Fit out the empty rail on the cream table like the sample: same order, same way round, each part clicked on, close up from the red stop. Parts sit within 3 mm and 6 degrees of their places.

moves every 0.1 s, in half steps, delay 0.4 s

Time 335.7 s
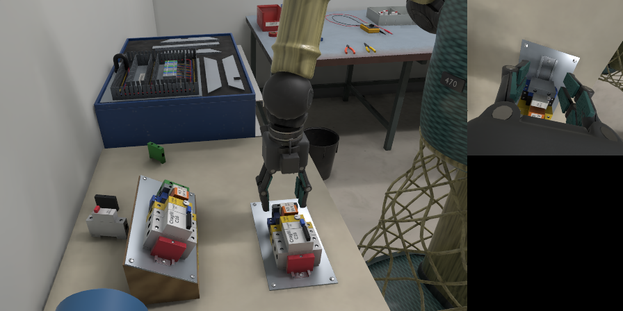C534 R523623398500600500599500511065e552461445

R396486589500532500500e466508569
R395486587502532501500e468510564
R395488587502530501500e469514560
R395490587501530502500e470516556
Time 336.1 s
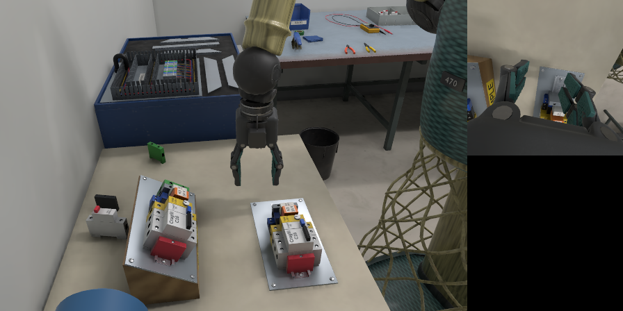C534 R508617411500600500600500495068e549457458

R395488587501532502500
R393488586502532501500
R393490586502532501500e468528547
R398500583501530502500
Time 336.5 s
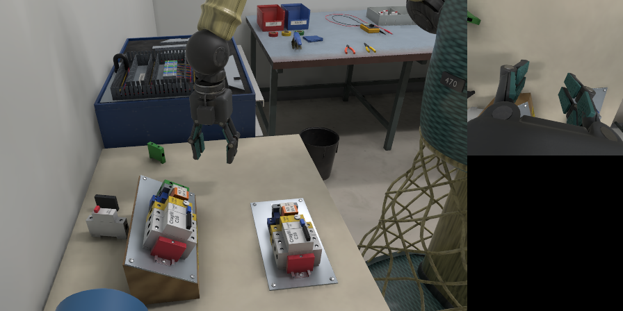C534 R485614431501600500596499472068e541460474

R405514579499528502500
R430528557499520502500
R465540528501510502500
R490534506
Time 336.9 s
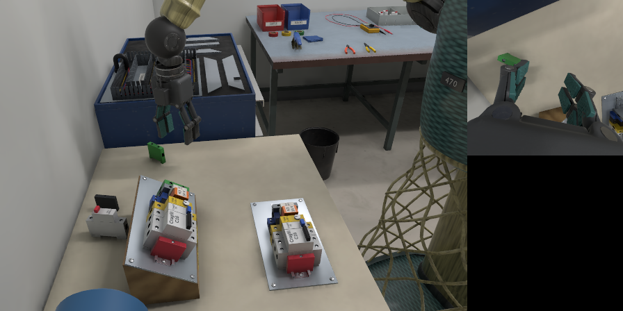C534 R461612450501600500586499449068e534465485

R501514498
hold
R502500499500500500500
hold
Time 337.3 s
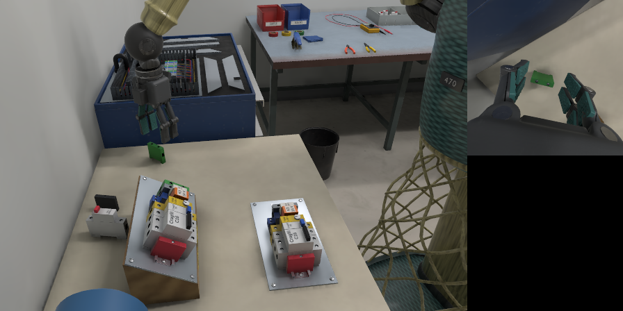C534 R448620460500600500579499439068e526474490

R501506498
R504516501e493510504
R505526504e488516505
R501534502
